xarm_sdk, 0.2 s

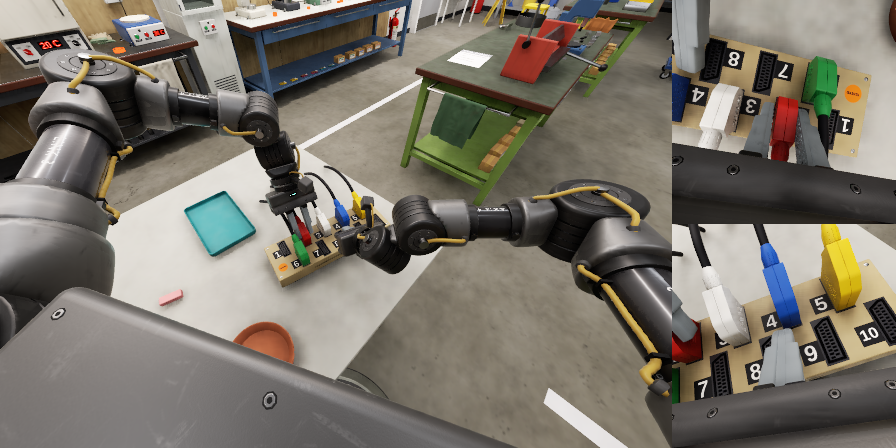R 496 108 57, 58 50 -64, 65 -76 -1, 0. L 447 211 78, -33 -37 -87, -75 67 1, 23. Base. Head 17 52. Camera 117 21 574, 60 19 -78, 30 -95 0
right.set_servo_cartesian([496.1, 108.3, 57.3, -179.5, -49.9, 40.0])
right.set_gripper_position(0)
left.set_servo_cartesian([447.0, 211.1, 78.0, 179.6, -29.7, -131.6])
left.set_gripper_position(175)
base.move(0.0, 0.0, 0.0)
head.move(17.3, 51.7)

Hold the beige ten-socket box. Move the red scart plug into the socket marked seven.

right.set_servo_cartesian([497.9, 107.0, 36.5, -179.9, -47.2, 40.6])
left.set_servo_cartesian([448.7, 212.8, 73.8, 180.1, -29.9, -131.8])
left.set_gripper_position(0)
head.move(17.1, 51.7)
